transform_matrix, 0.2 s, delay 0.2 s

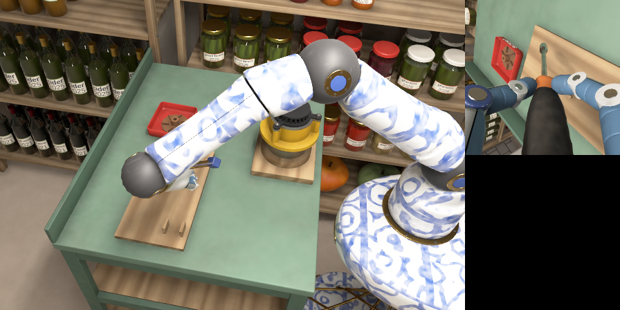R 582 13 184, -2 -72 -70, 22 68 -70, 19, tips 0 -14 146, 16 9 145, -16 9 146. Base. Camera 386 595 879, 10 -67 -73, -98 -18 3
matrix: -0.975 0.222 -0.019 0.582 0.168 0.679 -0.715 0.013 -0.146 -0.700 -0.699 0.184; gripper: 0.019; thumb: 0.000 -0.014 0.146; index: 0.016 0.009 0.145; middle: -0.016 0.009 0.146
base: 0.000 0.000 0.000

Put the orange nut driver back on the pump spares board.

matrix: -1.000 0.020 -0.014 0.595 0.024 0.635 -0.773 0.026 -0.006 -0.773 -0.635 0.085; gripper: 0.004; thumb: 0.001 -0.008 0.143; index: -0.006 0.002 0.133; middle: 0.008 0.003 0.133
